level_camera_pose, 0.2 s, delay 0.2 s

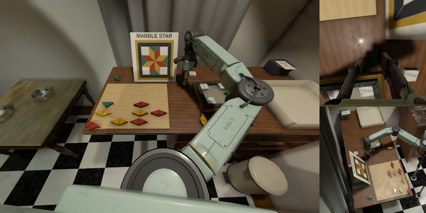R 164 445 571, 0 100 0, 10 0 100, 45. Base. Camera 1302, 0 79 62, 100 0 0
R541611393500600500510500600045 B500500500

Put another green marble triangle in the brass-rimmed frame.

R541617393
